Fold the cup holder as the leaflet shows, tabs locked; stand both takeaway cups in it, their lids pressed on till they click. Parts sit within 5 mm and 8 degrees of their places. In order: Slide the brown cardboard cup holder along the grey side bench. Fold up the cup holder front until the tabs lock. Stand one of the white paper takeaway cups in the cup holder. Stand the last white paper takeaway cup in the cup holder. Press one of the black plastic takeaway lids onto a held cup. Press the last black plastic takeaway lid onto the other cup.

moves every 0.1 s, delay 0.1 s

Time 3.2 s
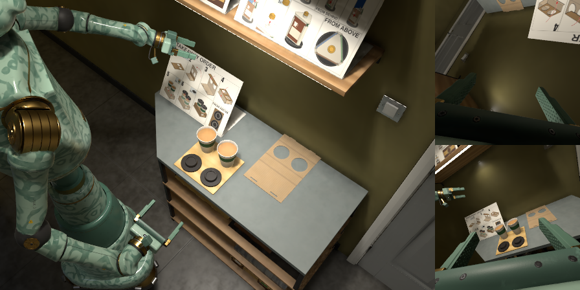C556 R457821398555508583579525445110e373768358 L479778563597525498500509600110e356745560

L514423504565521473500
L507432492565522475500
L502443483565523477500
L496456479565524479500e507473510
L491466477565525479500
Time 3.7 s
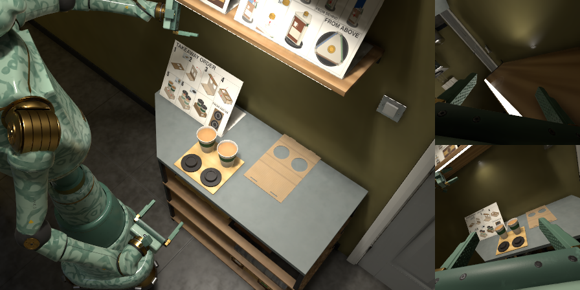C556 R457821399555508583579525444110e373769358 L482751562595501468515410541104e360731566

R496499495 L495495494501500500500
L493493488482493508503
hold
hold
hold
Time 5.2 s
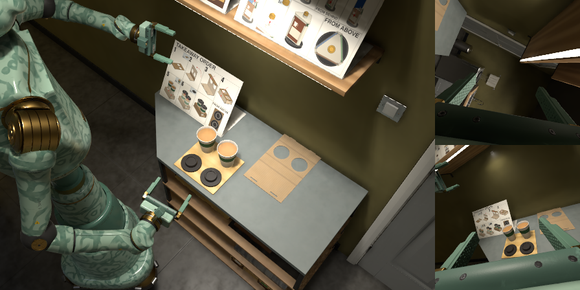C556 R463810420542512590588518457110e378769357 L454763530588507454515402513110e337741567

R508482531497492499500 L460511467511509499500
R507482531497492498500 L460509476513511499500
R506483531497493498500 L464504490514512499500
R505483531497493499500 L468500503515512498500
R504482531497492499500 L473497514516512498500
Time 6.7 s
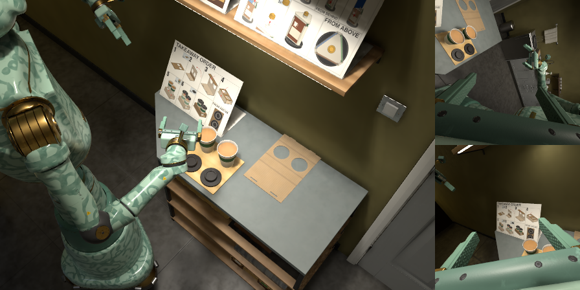C556 R468783468504527596600506495110e415768362 L412760543556549433491423436110e314710575

R497480530496491498500 L478493526515511499500
R496480530496491499500 L478493527516511499500
R495479529496492499500 L479493526516512499500
R494479528496492498500 L480492526515512499500
R494479528497491498500 L481492525515511499500
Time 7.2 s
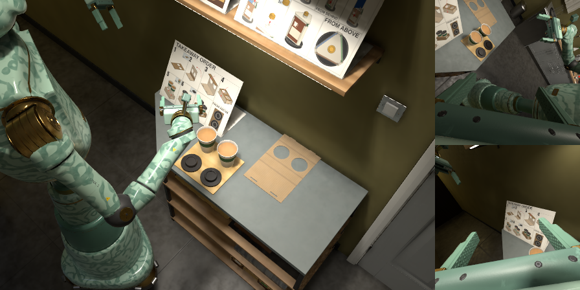C556 R467772484489534594599503510110e431764373 L400756557544566439475444421110e308706574

R493479528497491498500e522490529 L485492523516511499500
R492479528496491498500e521489530 L489492520516511499500
R491479527496491498500 L493492518515511499500
R491478527496491498500 L497491515515511498500
R490478526496491498500 L501491512515512498500
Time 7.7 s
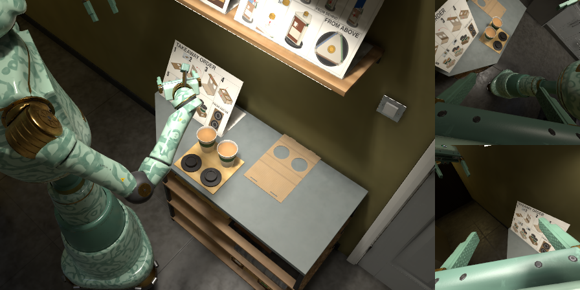C556 R462760501474541587596501528110e445757391 L394751568535582454455471415110e306703574

R489479526496491498500 L503491511516512499500
R487479525496491498500 L505491510516511499500
R486478525496491498500 L505490509515511498500
R486478524496491498500 L505490509515511498500
R486479523496491498500 L506490509515511499500
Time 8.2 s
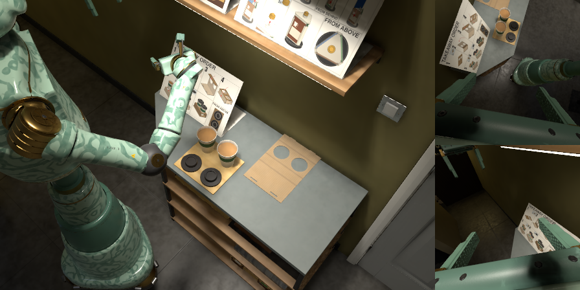C556 R456749515462548579590501544110e453745407 L396747574529591472437496422110e310702575

R487482520497492498500 L506490509515511499500
R489485516498494499500 L506491508514510498500
R491488512498495499500 L504492506511508498500
R494491508 L502494504508505499500
R497495504500499499500 L501497502
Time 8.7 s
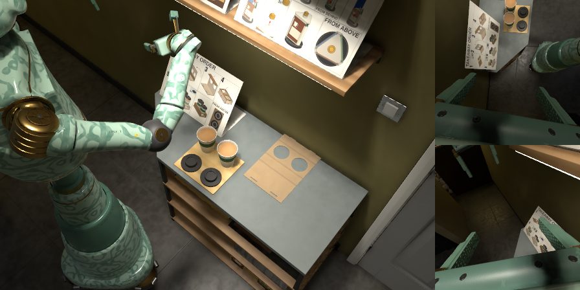C556 R450742523454553572585501553110e455736418 L399742578528595489426514434110e313701576

L500499500501501500500
R500500499500500500500
hold
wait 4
L499499499
hold
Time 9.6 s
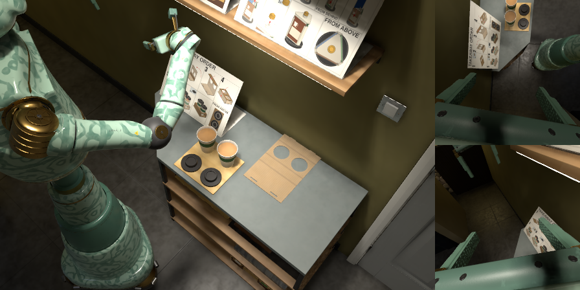C556 R450742523454553572585501553110e455736419 L399742578528595489425515435110e313701576

hold
hold
L500500500 B500499501
B501495501
B502489501
R501499498 B504483502
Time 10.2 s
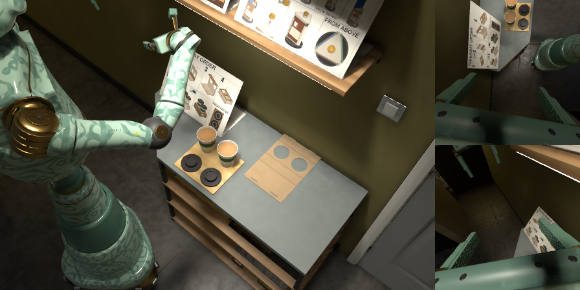C556 R451742522454553571584501554110e457736417 L399742577528595489426515435110e314701574

B505477502
B506471503
B507466503
B508461504
B509455504
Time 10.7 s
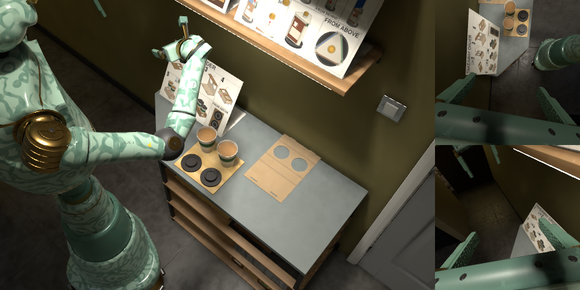C556 R460742512454553571584501554110e465736409 L408742566528595489426515434110e321701565

B510450505
B511447505
B512443506
B513439506
B513436507
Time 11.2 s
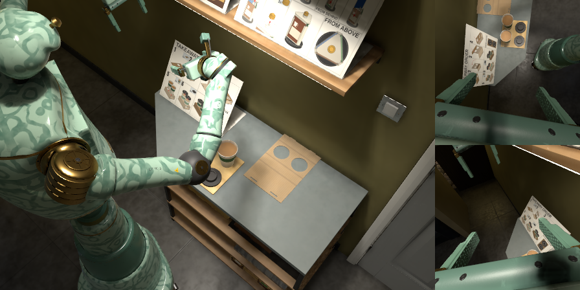C556 R479742490452553570583501556110e488736386 L426742543529595490428515433110e340701538

B513434507
B514431507
B515429507
B515428507
B515428507
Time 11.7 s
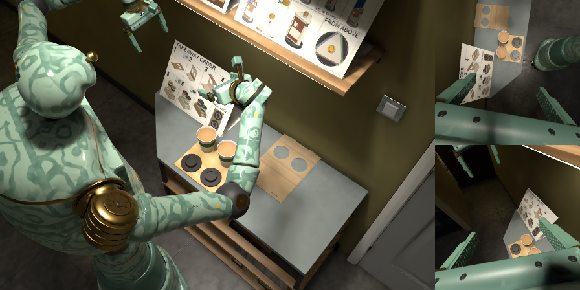C556 R503742465450553569581501558110e514736361 L448742516529595491429515431110e362701509

B515428507
B515429507
B515429507
B514430507
B514433507
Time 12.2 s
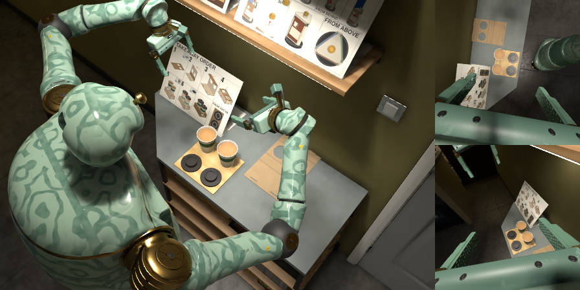C556 R528742439448553568580501560110e541736336 L472742490529595492431515429110e386701480

B514435506
B513438506
B512441506
B511445505
B511449505
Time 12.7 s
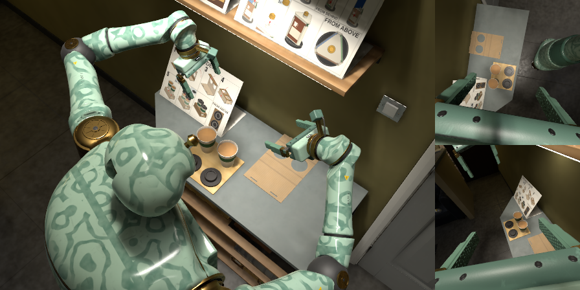C556 R549742418447553566578501562110e565736315 L492742467529595492433515427110e407701456

B510453505
B508458504
B507464503
B507469503
B505475503
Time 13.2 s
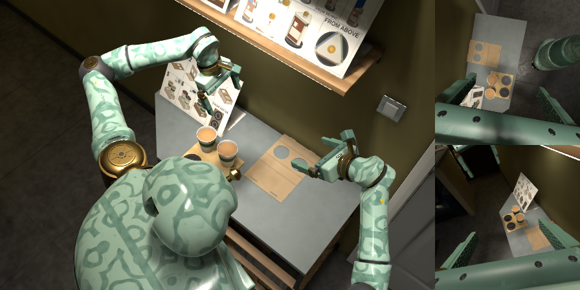C556 R564742404446553566577501563110e581736301 L506742452529595493434515426110e421701440

B504481502
B503486501
B502492501
hold
hold
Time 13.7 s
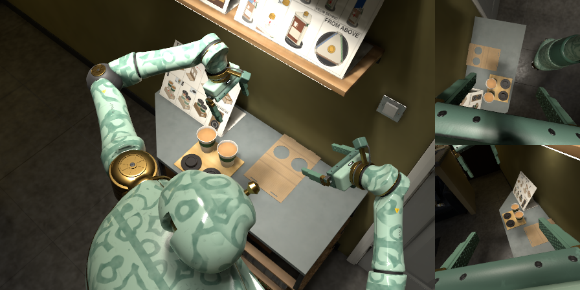C556 R569742400446553565577501564110e586736298 L510742448529595493434515426110e425701435

hold
hold
hold
hold
R500502500 L500502500
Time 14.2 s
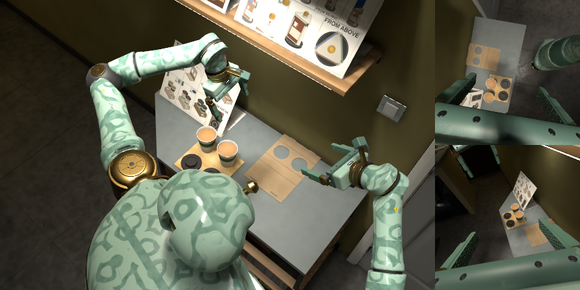C556 R568742401446553565577501564110e586736298 L510742449529595493434515426110e425701435

R499506500e504502498 L499506500e500508500
R499511500e506505497 L499511500e500515500
R500514499e506510497 L500515499e501520500
R500518499e505514498 L501518499e501522500
R500523499e504518498 L500523500e500524500
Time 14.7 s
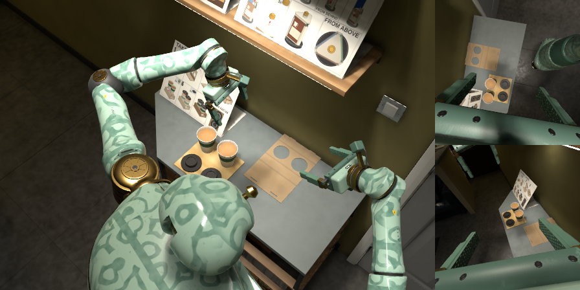C556 R568749401446553565577501564110e588740296 L510749449529595493434515426110e425709436

R500526500e503520498 L500526500e500525500
R500526500e503520498 L500525500e500524500
R500524500e503520498 L500524499e500523500
R500522499e503519499 L500522499e500523500
R500519499e503518499 L500519500e500522500
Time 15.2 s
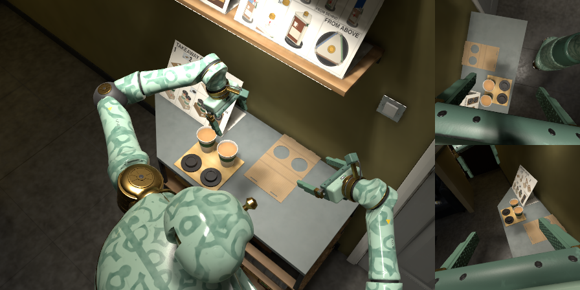C556 R568762401446553565577501564110e590751295 L510762449529595493434515426110e425722436

R500519500e503518500 L499520500e500521501
R500520500e503519500 L499520500e500521501
R500521500e503520499 L500521499e500522501
R500520499e503520499 L500520499e501522501
R500520499e503519499 L500519500e501522501
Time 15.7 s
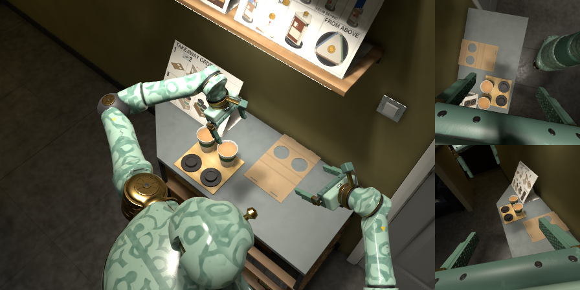C556 R568773401446553565577501564110e591761295 L510773449529595493434515426110e425733436

R499519499e503518500 L500519500e501520501
R499519500e503518500 L500519499e500519501
R500518500e504518500 L500519499e500519501
R500520500e504520500 L500520500e500521501
R500521499e504521500 L500521500e500522501
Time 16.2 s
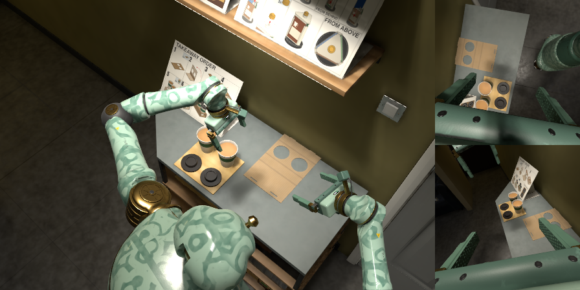C556 R568783401446553565577500564110e593771295 L510784449529595493434515426110e425744436

R500521499e504521500 L499521500e500522501
R500520500e504520500 L499520500e500522501
R500521500e504520500 L499521499e500521501
R500520499e505520500 L500520499e500520501
R499521499e505521500 L500521500e501521501
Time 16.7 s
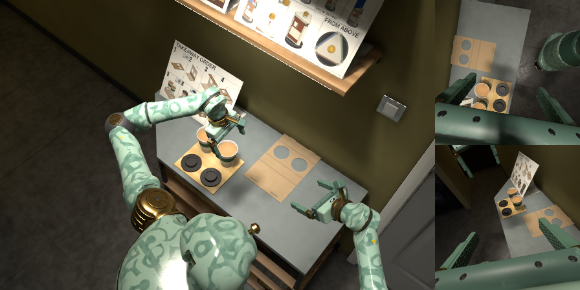C556 R568795401446553565577501564110e596782295 L510795449529595493434515426110e425755437

R499521499e505520500 L500521500e501522501
R500520500e505519500 L500520499e500521501
R500518500e506518500 L499518499e500519501
R499516499e507518501 L499515499e500520501
R500511499e506514500 L500511500e501517501
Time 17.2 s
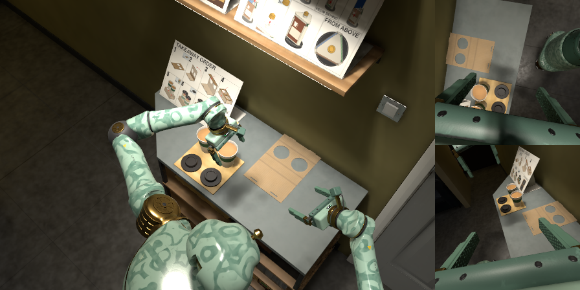C556 R568804401446553565577500564110e598790295 L510805449529595493434515426110e425764437

R500506499e504507500 L500507499e501511501
Re502501500
hold
hold
R499501500
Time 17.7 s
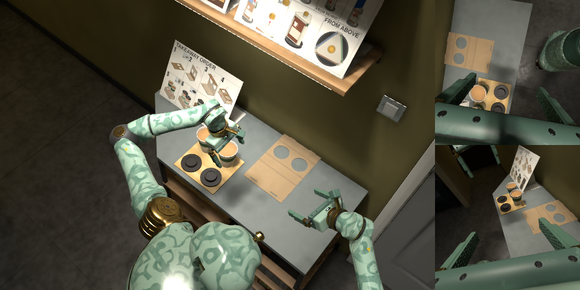C556 R568806401446553565577500564110e600794295 L510807449529595493434515426110e425769437

hold
hold
R500503500 L499503500
R500508500e502505500 L500508500e500507500
R500513500e505511500 L500513500e500513501
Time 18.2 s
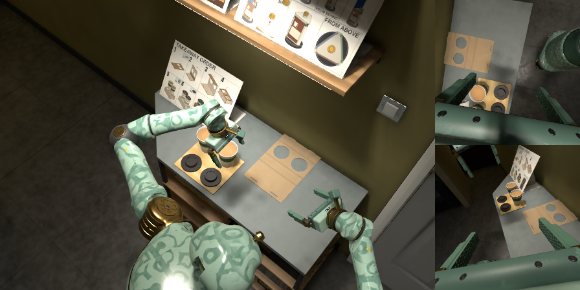C556 R568808401446553565577500564110e600795295 L510809449529595493434515426110e425770437

R501517500e506516500 L500517500e501517501
R501520500e506520500 L500520500e500518501
R500523499e506523500 L500524500e500519501
R500528499e505526500 L500527500499500500500e500520501
R500527500500500501500e505524500 L500526500e499518501
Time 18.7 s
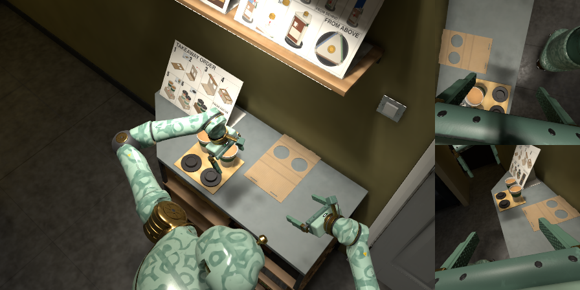C556 R568820401446553565577501564110e603806294 L510821449529595493434515426110e425780438

R500523500e505523501 L499523500e499516500
R500519499e506521502 L499519500e499515501
R500520499e506521502 L500520499e500515501
R500522500e506522502 L500521499e500515501
R500521500e506522502 L500520500e500515500
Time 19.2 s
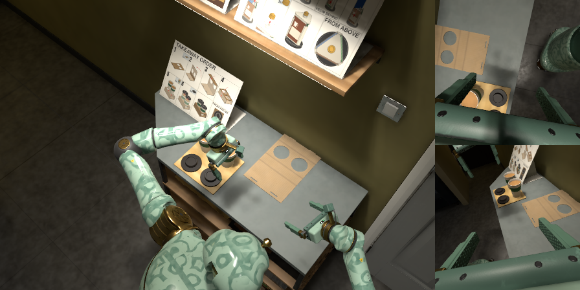C556 R568832401445552565577501564110e606818295 L510833449529595492434514426110e424788438

R500519500e506521502 L500519500e500513500
R500518499e506521502 L499519499e500511500
R499520499e506522502 L499521499e500511500
R499521500e507522502 L500520500e500511500
R500520500e507522503 L500520500e501510500
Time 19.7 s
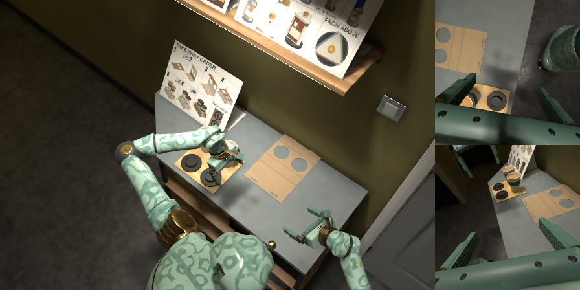C556 R568843401445552565577501563110e610829295 L510843449529595492434514426110e424794438

R500520499499500500500e507523503 L500520500e501509499
R500521499e507523502 L499521500e501509499
R500520500e507522502 L499520499e501509498
R500519500e507522502 L500519499e501508498
R499520499e507523502 L500519500e502507498
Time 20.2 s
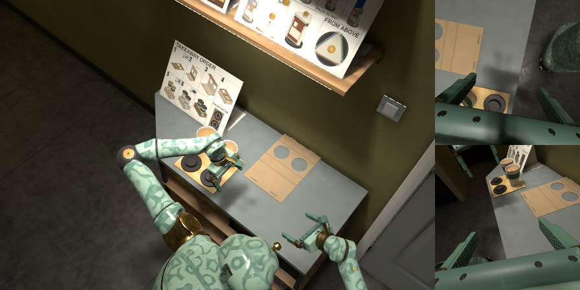C556 R569854401446553565577502563110e613841297 L510854449529595492434514426110e424799437

R499520499e508523502 L499520500e502507498
R499520500e508523503 L499520500e502507497
R499520500e508523503 L499520499e503507497
R500520499e508523502 L500520499e503506496
R500519499e508523502 L500519500e503506496
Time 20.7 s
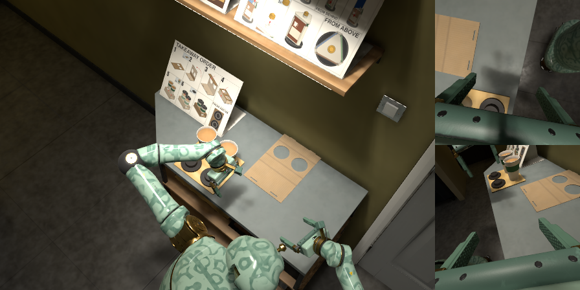C556 R568865401446553565577502563110e617854298 L510865449529595493434514426110e425803435

R499517499501500500500e508523503 L499518499e503506495
R499514499e509521504 L499515499e502506493
R499511499e508517504 L499510499e502504493
Re504509503 L499506499e501500495
Le500498498
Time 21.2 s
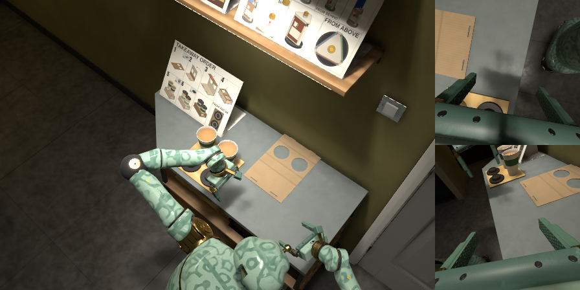C556 R568872401446553565577501563110e621863300 L510872449529595493434514426110e427805432

R499499499500500499500 L499500500500499500500
L500500500
R500501500
hold
R499501501500500500460 L501500501500501499500
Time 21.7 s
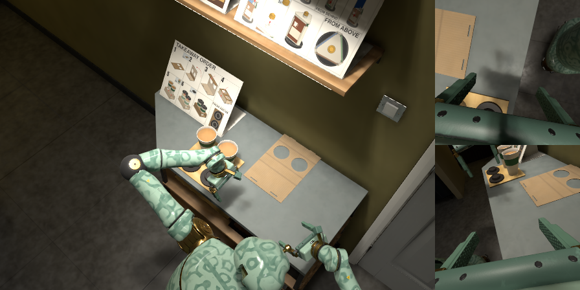C556 R568871401446553565577500563110e621863300 L510872449529595493434514426110e427804432

R497502504500500500460 L506501506500502497500
R495503508500499500460 L514501513499504495500
R493505513500499500466 L523502521498506492500
R490506518 L531503528497507490500
R488507523 L536504532498507490500
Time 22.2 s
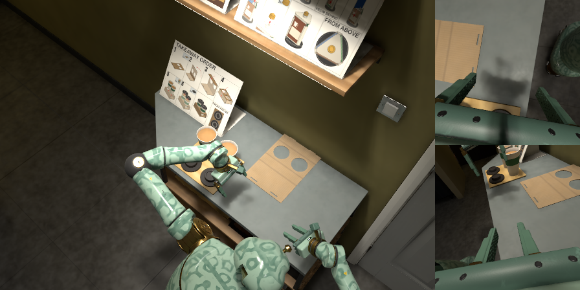C556 R565874406445553565577501564036e619864305 L519873457539591487430520431110e431814440

R486508527 L538504533499507491500
R485509528 L539504534499505493500
R485509529 L539504534e548578524
R485510529 L541505533e557556519
R484509528501500500500 L542504531502498502500
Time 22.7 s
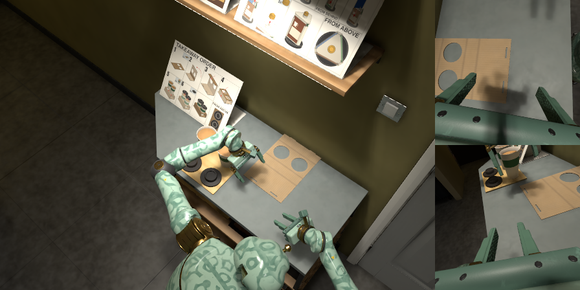C556 R557879421445553565576501564036e612865320 L539875475546587481428525436110e452847454

R485509528 L542505531502496505500
R486508527 L541504531503494508500
R488507523 L538504529504493510500
R490506518 L532503524504492510500
R493504513500500500500 L523501518504493509500
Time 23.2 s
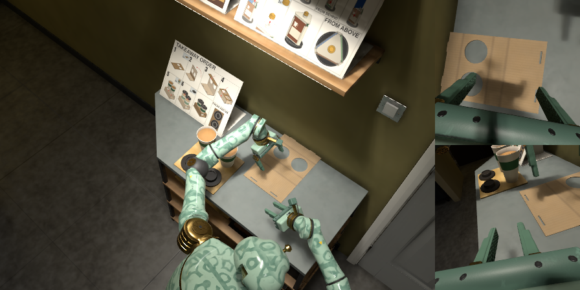C556 R550883435445553565576500565036e604866331 L560879490535593487431516429110e483848458

R495502508 L515500512504495506500
R498501504 L507499506
R499500501
hold
hold
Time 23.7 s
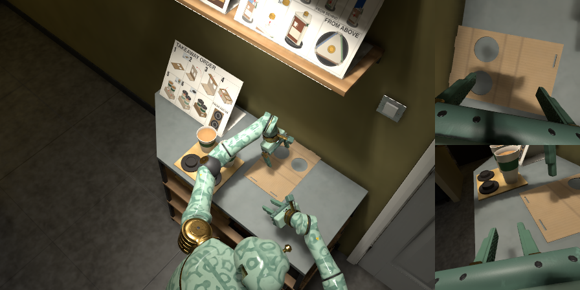C556 R549884437445553565576501565036e602865334 L564879493530595492433515427110e490846458

hold
hold
R499499499 L500499500
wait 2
L502508497498500501500
L504519495495499501500
L506533491492499501500
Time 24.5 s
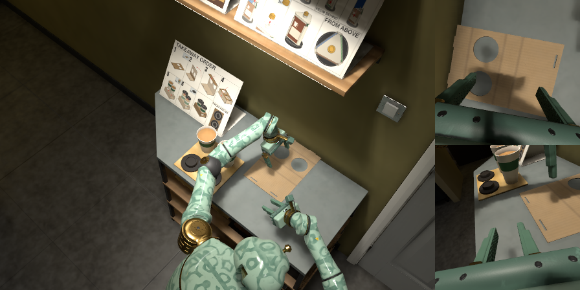C556 R549884437445553565576500565036e602865333 L564881493529595490434513426110e491846458

L508542489490499501500
L507541490490500501500
L505534492493500501500
L503523495496500501500
L501514498
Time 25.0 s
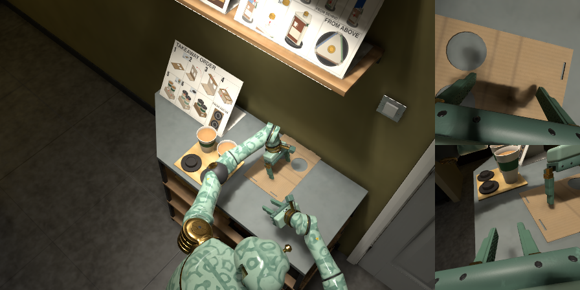C556 R549884437445553565576501565036e602865333 L568902488527593475434499425110e498854455

L500507499
L498505498
L494505493e490510500
L488505487e480514500
L482504481
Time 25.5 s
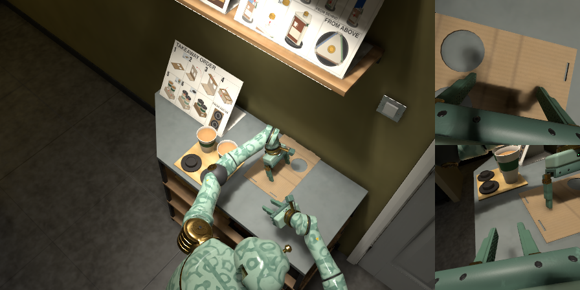C556 R549884437445553565576501565036e602866333 L566902486528593476434500425110e494857455

L479505477
L477505474
L476505473
L476505473
L476505473499500501500
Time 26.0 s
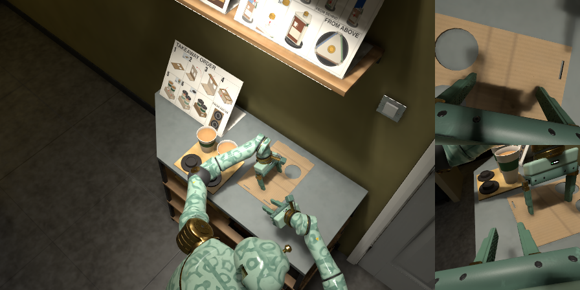C556 R549884437445553565576500565036e602866333 L555902474528593476434500425110e476861455

L476504474
L476504474
L479504476
L483504481499500500500
L489504488
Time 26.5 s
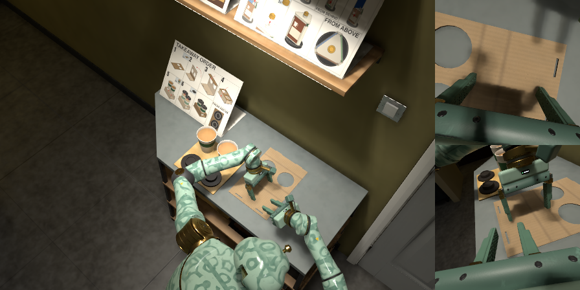C556 R549884437445553565576501565036e602866333 L545902463528593476435500424110e462861453

L495502494e496503498
L498496496
L500489499500501501500
L508481508502501504500
L517478519504501507500
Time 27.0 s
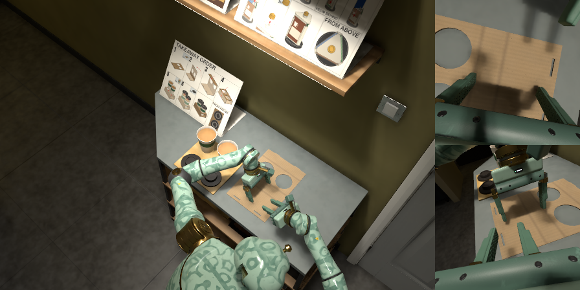C556 R549884437445553565576500565036e602866334 L545898463526594476434500425110e463859454

L528483529507500511500
L534489536510500514500
L536492538511501515500
R500499499 L534492536510501514500e565468499
L526493529509501511500e552469495
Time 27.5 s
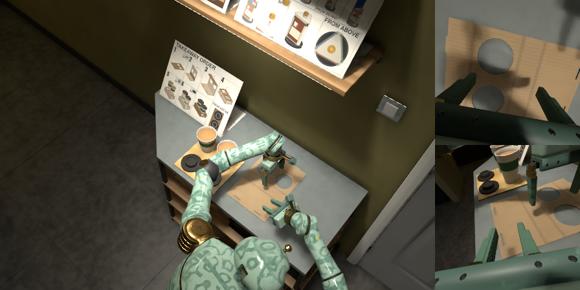C556 R549884437445553565576500565036e602866333 L562893481503599489434494425110e495848457

L517494521507500507500e537477494
L509497511504500503500
hold
hold
L499500500501500500500
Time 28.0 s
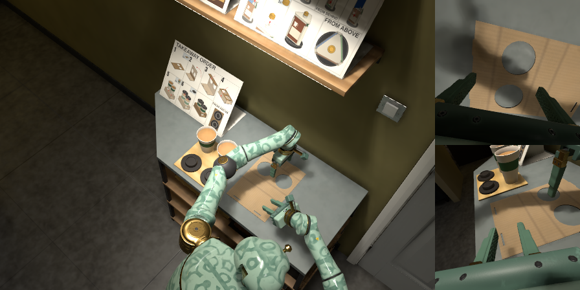C556 R549884437445553565576501565036e602865333 L567891486496600495434494425110e505842455

hold
B502500500
B506501500
B509503500
B511504500
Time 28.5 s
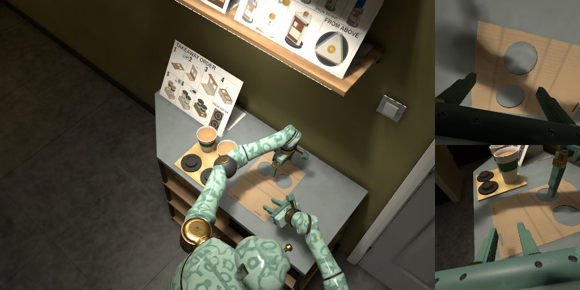C556 R551884438445553565576500565036e603865335 L568891488496600496434494425110e506842457

B512503500
B510503500
B506502500
hold
hold
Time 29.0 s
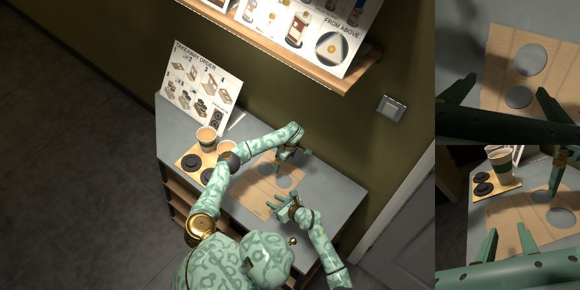C556 R553884442445553565576501565036e606865339 L570891492496600496434494425110e509842460

hold
hold
hold
hold
R499508500 L500505500
R498518501 L501512500500499500500
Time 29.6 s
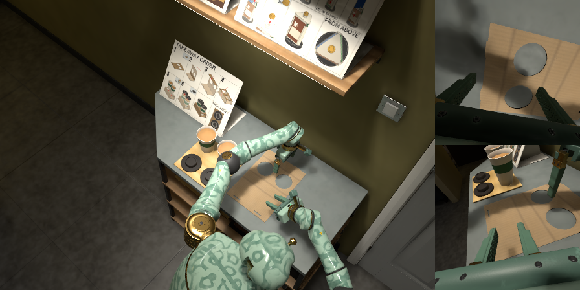C556 R553884442445553565576500565036e606865339 L570891491496600496434494425110e509842460

R497530503500499500500 L502519500
R497537503 L502522501501499499500
R498535502 L501519500501499499500
R498527501 L500514499
R499519500 L499510499
